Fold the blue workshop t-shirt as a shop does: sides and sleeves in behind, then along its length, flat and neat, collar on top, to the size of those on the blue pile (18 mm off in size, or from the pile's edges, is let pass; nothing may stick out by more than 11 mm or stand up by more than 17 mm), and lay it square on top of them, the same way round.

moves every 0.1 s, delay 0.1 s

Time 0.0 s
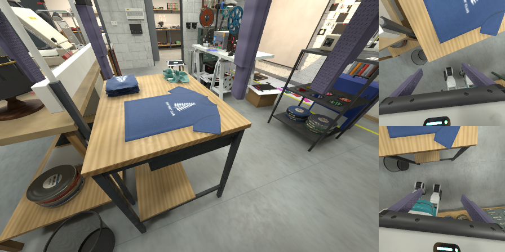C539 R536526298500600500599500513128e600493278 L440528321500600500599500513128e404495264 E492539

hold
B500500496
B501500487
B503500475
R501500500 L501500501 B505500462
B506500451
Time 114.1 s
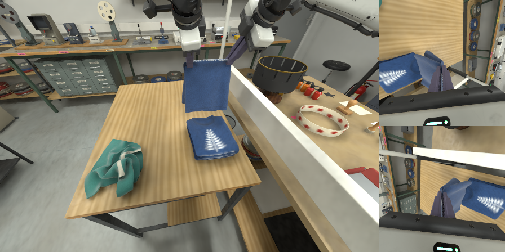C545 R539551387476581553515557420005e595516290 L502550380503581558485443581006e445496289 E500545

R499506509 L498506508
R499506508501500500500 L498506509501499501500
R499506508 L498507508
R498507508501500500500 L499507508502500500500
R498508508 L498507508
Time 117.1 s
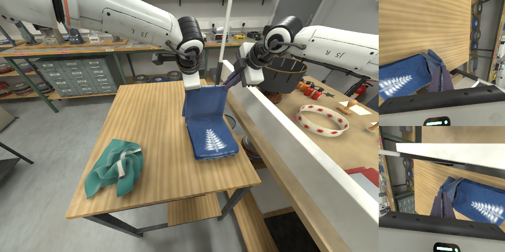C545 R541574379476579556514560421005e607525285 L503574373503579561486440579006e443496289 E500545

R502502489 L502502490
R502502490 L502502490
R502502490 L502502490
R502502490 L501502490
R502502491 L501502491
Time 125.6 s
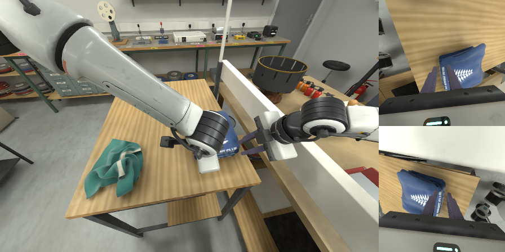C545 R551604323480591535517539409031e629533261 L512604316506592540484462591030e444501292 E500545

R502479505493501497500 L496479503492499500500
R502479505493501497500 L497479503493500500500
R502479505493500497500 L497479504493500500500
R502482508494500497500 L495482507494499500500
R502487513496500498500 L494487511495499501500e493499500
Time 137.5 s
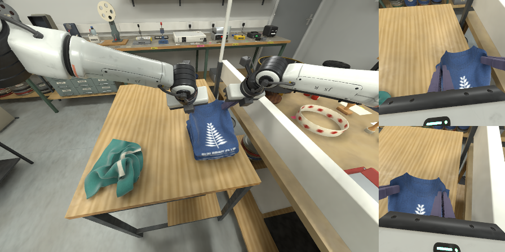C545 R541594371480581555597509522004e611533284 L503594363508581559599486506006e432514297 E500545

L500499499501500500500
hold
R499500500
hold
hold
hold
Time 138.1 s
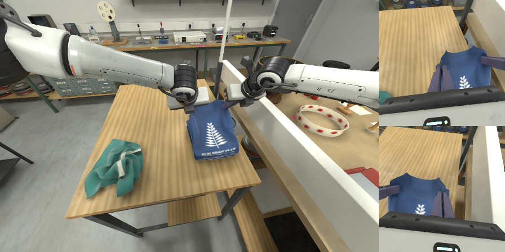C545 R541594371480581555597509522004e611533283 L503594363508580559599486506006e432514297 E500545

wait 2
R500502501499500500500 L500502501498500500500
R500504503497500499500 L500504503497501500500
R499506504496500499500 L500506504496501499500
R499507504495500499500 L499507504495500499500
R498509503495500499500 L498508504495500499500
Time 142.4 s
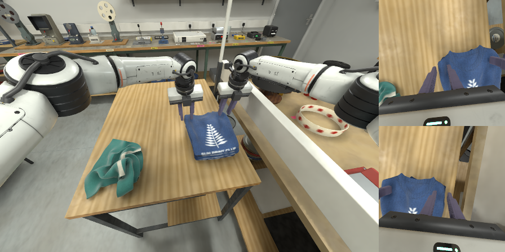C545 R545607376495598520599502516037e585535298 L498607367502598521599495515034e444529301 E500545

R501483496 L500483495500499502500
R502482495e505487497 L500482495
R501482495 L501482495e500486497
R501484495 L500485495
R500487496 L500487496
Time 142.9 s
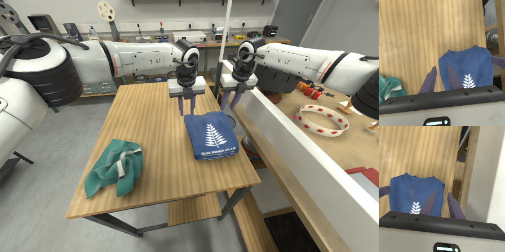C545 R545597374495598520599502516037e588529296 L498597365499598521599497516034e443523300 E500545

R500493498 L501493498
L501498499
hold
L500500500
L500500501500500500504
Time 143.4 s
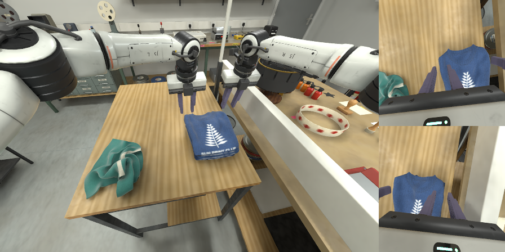C545 R546595373495598519599502516037e588528296 L499594364499598521599497516034e443521300 E500545

R500503500 L500504501
R500507501500500500503 L500508500500501500506
R499511501 L500510501
R499512501 L500511502500500499500
R499513501 L500513502
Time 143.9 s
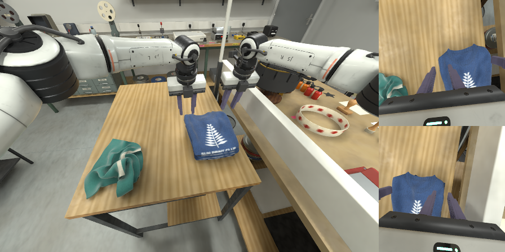C545 R545598373495598519599502516037e588531296 L499598364500598521599497515040e443524300 E500545

R499513502 L500514502
R498514502 L500514502
R499515501 L500514501
R499514501501500500500 L500515501500500499500
R499514501 L500514502
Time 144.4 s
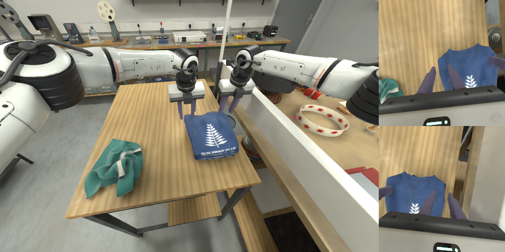C545 R545606374495598520599502516040e587534297 L499606365501598521599496515040e444528301 E500545

R500513501 L500513502501501499500
R499512501 L501512501
R499510501 L500510501
R500508501 L500508501
R500505501 L500505501
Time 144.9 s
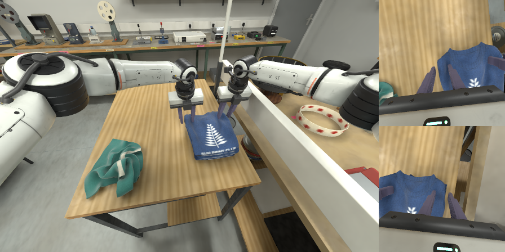C545 R544612375495598520599502516040e586537297 L499612366502598521599495515040e443532302 E500545

hold
L500500500
hold
R500500500500500500496 L500500500500500500495
R499501500 L501501500500500499500
R498502501500499501493 L502501501500500498493
R498502501500499502495 L503501501500500498500
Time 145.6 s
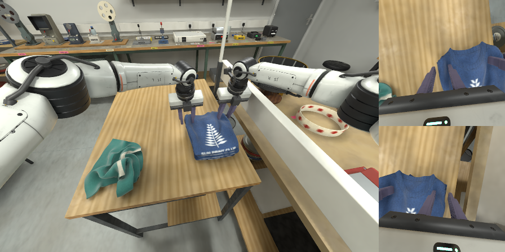C545 R544613375495598520599502517033e586538298 L499613366503598521599494515040e443532302 E500545

R499501500500500502494 L503500501500500498493
R498501500 L502500500500500498494
R498501500500500501496 L502500500501500498493
R497501500500499502500 L502500501501501497500
R498501500500499502495 L502500501500501498496
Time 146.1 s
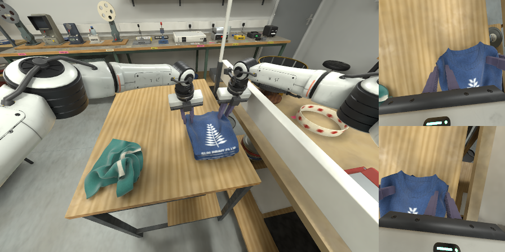C545 R543613375491598520598505517023e587538297 L501613366507597522598490514023e441532302 E500545

R497501500 L503501500500500498500
R498501500499500501496 L503501500500500498496
R497501499499500502500 L502500501500501498500
R498501500500500502496 L502500501500501498495
R498501500500500502500 L503501500501500497500
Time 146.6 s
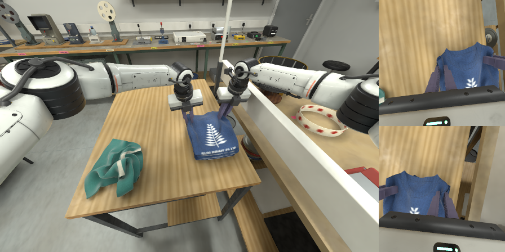C545 R541613375488597519598509518011e587539297 L502613367511597522598486513010e440533302 E500545

R497501499500499502497 L503501500501500497497
R497501500 L502500501
R497501500499500501497 L502500501500501498497
R497501500499500501500
L501501500
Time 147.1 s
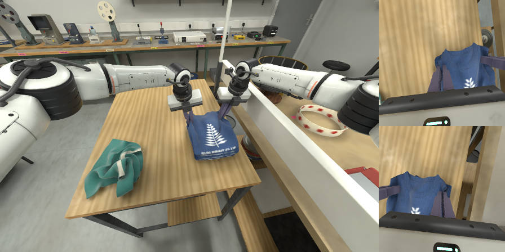C545 R540613375485597518598511518004e587540297 L503613367515596523597481512007e438533302 E500545

hold
hold
R499501500500500500504
hold
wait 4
R498498500502500501500 L500497501502500500500
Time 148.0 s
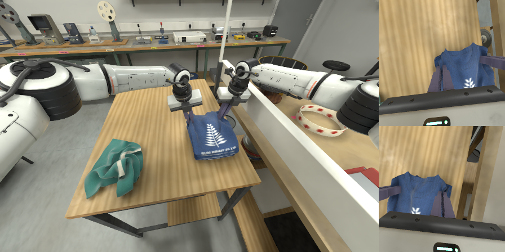C545 R540613374485597518598511518004e587540297 L503613367516596523597481512007e438533302 E500545

R498494499504499502500 L500494500504500500500
R499491499505499502500 L500492500505500501500
R500490500505500501500 L500490500506500501500
R500490500506500501500 L500490500506500501500
R500490499506500501500 L501490500506500500500
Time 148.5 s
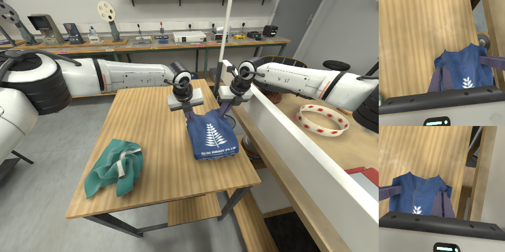C545 R540609374483595527597512520004e594537294 L503609367514594532598482510007e435528301 E500545

R501490499506500501500 L502490499506501500500
R500490498505500501500 L502490499506501499500
R500492498505500501500 L502492499505501499500
R501493498505500501500 L503492499505501499500
R500494498504500501500 L503493499504501499500
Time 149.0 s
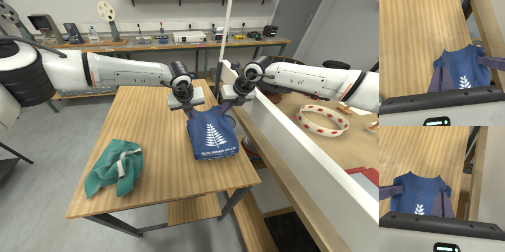C545 R540604373481591537597511521004e601535291 L505604366516589542598479507007e432524300 E500545

R500494499503500501500 L503495499503501498500e497492498
R500496500 L503497500502501498500e497494498
L503498500501501498500e497498499
L503500500501501498500e497502500
R500501500 L503501501500501498500
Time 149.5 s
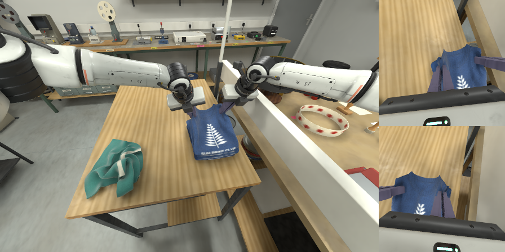C545 R540602373480590540597512522004e603535290 L506602366520587545597476504007e430522299 E500545

R500503500499500500500 L503503501498501498500
R500505501497500500500 L502504502498501497500
R499506502496500499500 L502506502497501497500
R499507502496500499500 L501507502496501498500
R500508501495500499500 L501509501495501498500
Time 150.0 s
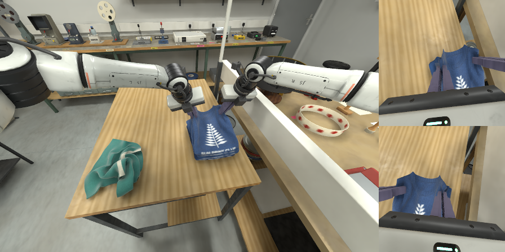C545 R540605373481592535597512521004e599536291 L507605367524588540596472504007e430526300 E500545

R501509502495500499500 L501509501495500498500
R499510502495500499500 L501510502495500499500
R499510501494500499500 L501510502494500499500
R500509501494500499500 L500510501494500499500
R500509501494500499500 L499509501495500499500
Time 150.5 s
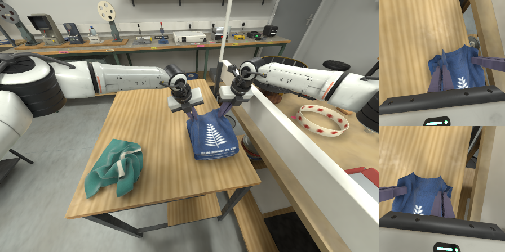C545 R540610374483595525597513520004e592538295 L508610368526592530595470507007e432532301 E500545

R500509500495500499500 L500509500495500499500
R500508500496500499500 L501508500496500499500
L500505500498501499500
L500502500
hold
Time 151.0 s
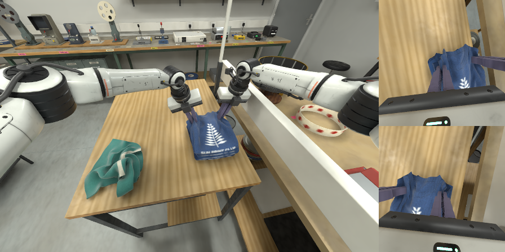C545 R540613374484597519597513519004e588540297 L507613368528593525595469508007e434535302 E500545

hold
R502502501499501498514 L498502500499499502506
R504502501499501497515 L497503500499498503512
R504501501500501497500 L496503500499499503500
R505501502501501498521 L496501500499500503506
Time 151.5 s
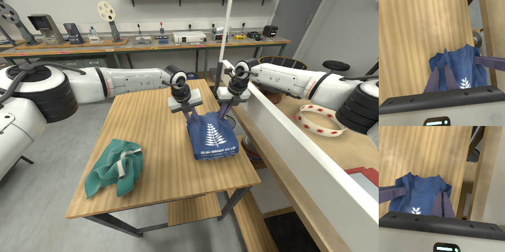C545 R541613374488598518598509518019e587539297 L506613367525594524596472510019e435535302 E500545

R503500501501500498500 L496500500500499503500
R503499501500500498505 L496499500500499504505
R503499501500500498500 L495499499499499505500
R503499501500501498504 L494499499499499505504
R504498501501501497500 L494499499499499504500
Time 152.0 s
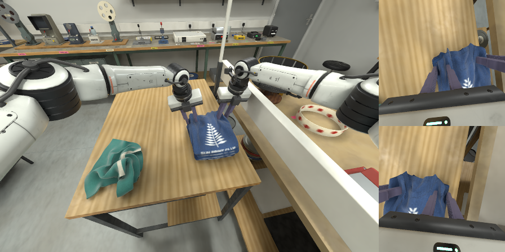C545 R543613375491598519598506517034e586539297 L504613367517596523597480512034e438533302 E500545

R503497501501500497503 L495497499499499504503
R502496500 L495496500499499505500
R502495500500501499500 L495495500500499505500
R502493500500501499500 L495493499500499504500
R501491500500500499500 L495491498499499504500
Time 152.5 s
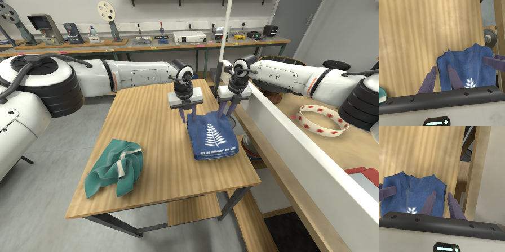C545 R544610375495598520599502516037e586537297 L501610367509597522598488514037e440531302 E500545

R501489499 L496489498499499505500
R501486497 L498486497499499504500
R503483494 L498483494499499503500
R503480492e509485495 L498481490500500503500
R503479490 L499479489500500503500
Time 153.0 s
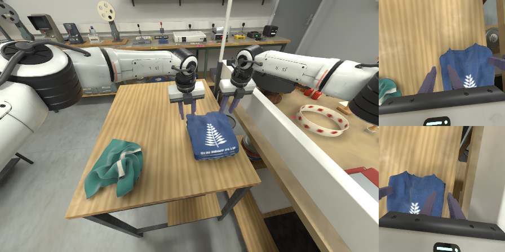C545 R545602373495598520599502516037e589531296 L499602364502598521599495515037e442525301 E500545

R502478489 L500478489
R501479489 L501478489499500501500
R502480490 L501479490
R502482491 L501482491
R501486493 L501487493
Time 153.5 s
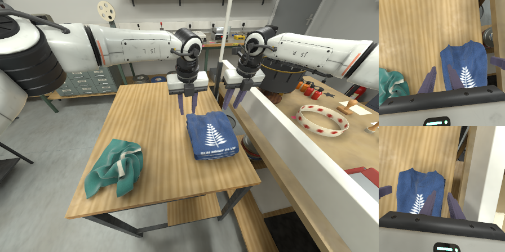C545 R546590367495598520599502516037e594525293 L500590358500598521599497516037e440518299 E500545

R500493496 L501493496
hold
hold
R501498498 L502506504499500499495
R502496496 L504511507
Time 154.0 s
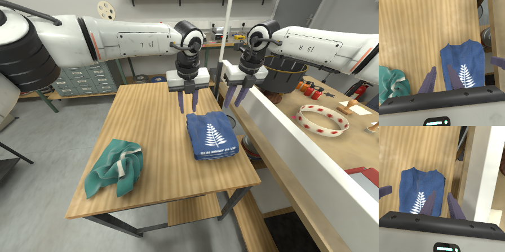C545 R547588366495598520599502516037e595524292 L500589358500598520599497516037e440518299 E500545

R503495494 L505513509499500499493
R504495493 L504512509499500499500
R504494492 L504512508498500498493
R504494491 L505512508
R504493491500500499500 L504512509499500499494
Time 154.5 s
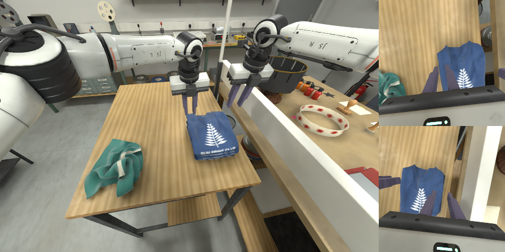C545 R549585361495598520599502516037e599523289 L503596362503599517599495516023e446524300 E500545

R504493490 L504512509499501499500
R505493490 L504512509499501498500
R505493490 L504513508499500499500
R505492489 L503511506
R505492489 L503510503
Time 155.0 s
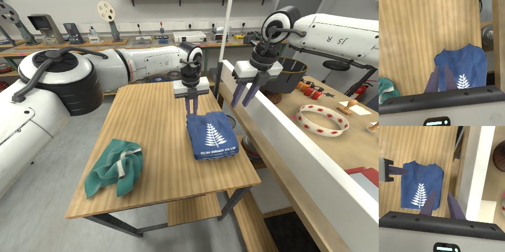C545 R551581356496598520599501516037e604521286 L505603366504599514599494515017e452531301 E500545

R504492490 L502509503501500499497
R504493490 L502509502
R504493491 L501509503500500500500
R504493492 L502509502
R504494492500500499500 L502508501
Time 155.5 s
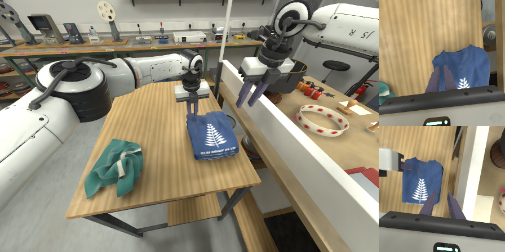C545 R553577351496598520599501516037e608519283 L506608368505599515599493515014e454534301 E500545

R504495492 L500506501
R503495493 L500505500
R502496495 L500505500
R501498497 L500505500
L499505500
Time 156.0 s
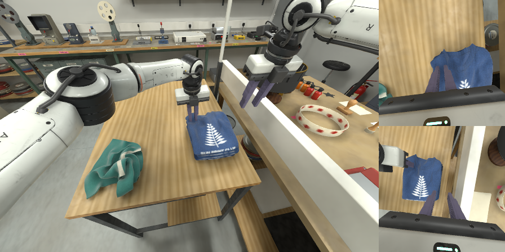C545 R555574347497598521599500516037e610518281 L506611368505599515599493515014e455536301 E500545

L499506500
L500506500
L500506500
L500506500
L500505500
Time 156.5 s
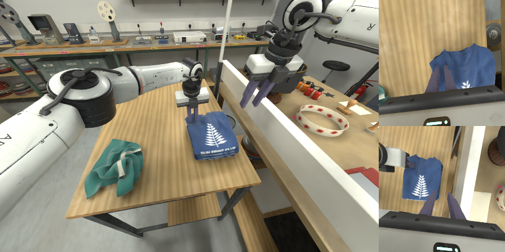C545 R555574347497598520599500516037e610518281 L506613368505599515599493515014e455537301 E500545

R500500501
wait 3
L500503499
L500501499
L500500499
L500499499
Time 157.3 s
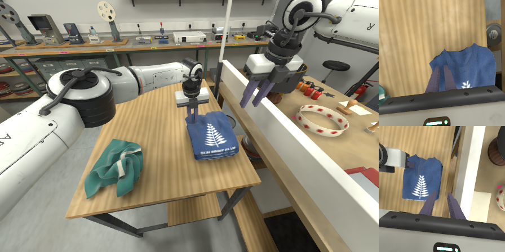C545 R555574347497598520599500516037e610518281 L506613368505599515599493515014e454537301 E500545

L500498499
L500497499
L499494500
L499491499
L500490499
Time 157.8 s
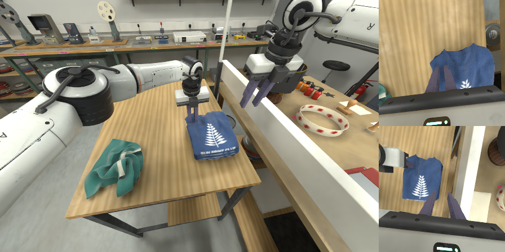C545 R555574347497598520599500516037e610518281 L506611367505599515599493515014e453535301 E500545

L500489499
L500489500
L499489499
L498489496500500501500
L496488493501500501500e490485500
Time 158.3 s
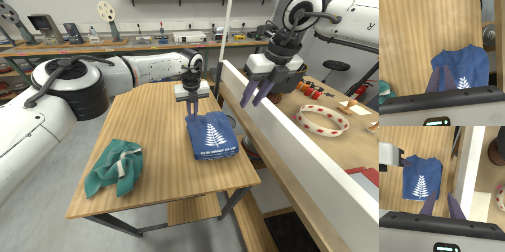C545 R555574347497598520599500516037e610518281 L505605367505599515599493515014e452531301 E500545

L495487492501500501500
L495486491501500501500
L496487491501500501500
L496487492501500501500
L496487492501500501500
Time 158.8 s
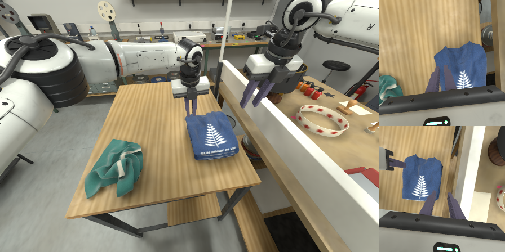C545 R555574347497598520599500516037e610518281 L503598362503598518599495515014e445523300 E500545

L496488491501500501500
L496487492501500501500
L496487492501500501500
L496487492501500501500
L496488492501500501500
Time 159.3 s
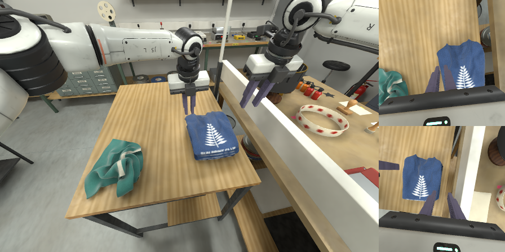C545 R555574347497598520599500516037e610518281 L501590357501598520599496515014e440517299 E500545

L498493495
hold
L500500500
hold
R500500499500500500508 L500499499500500500511
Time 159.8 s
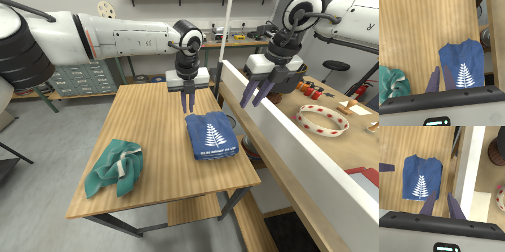C545 R555574347497598520599500516037e610518281 L500588356500598521599497515014e439515298 E500545

R499498498 L498497496
R497495496500500500516 L496493492500500500521
R496493494 L494490489
R496492493499500500510 L493488488499499501521
R495491492 L493487487
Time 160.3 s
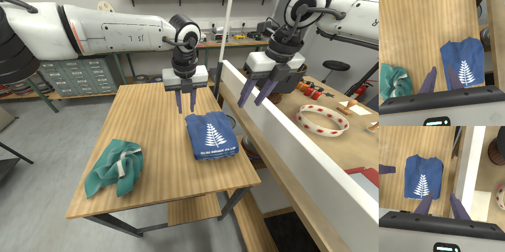C545 R554572345497598520599500516062e610517280 L497583351500598521599497516046e435512297 E500545

R495491492500500500508 L493487485499500500510
R494490491 L491486484499500500500
R494490490499500500508 L491485483499500501511
R494490490 L491484483
R494489491499500500509 L490484482499500500510
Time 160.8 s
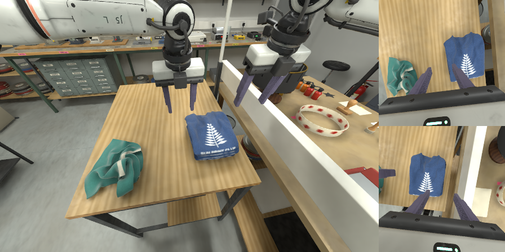C545 R550566340497598519599500516078e609514279 L493575342499598520599498516067e427506293 E500545

R494488490e497490498 L490483482e488487490
R493489490500500500508 L490483482499500501510
R494489490500500500500 L491483481
R494489490499500500508 L491484482499499501511
R494489490 L490484483
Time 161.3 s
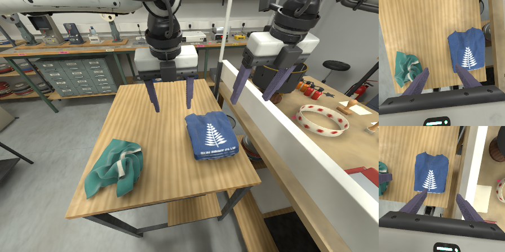C545 R547559334497598519599500516103e608510278 L487566332498598519599499516097e420500288 E500545

R494490491499500500509 L491485483498500500510
R494490491 L492485484
R495491492499500500508 L492486485499500501510
R495492492 L493487486
R496492493500500500508 L493489487499500501511
